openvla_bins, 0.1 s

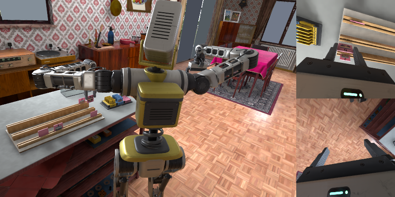R 307 -119 1241, -10 89 44, -98 -1 -21, 110. L -368 -13 1193, -11 89 44, -67 26 -69, 47. Base. Camera 684, 10 -89 -44

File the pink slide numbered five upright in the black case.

128 128 128 128 128 128 255 139 120 140 128 129 129 99 128 128 128
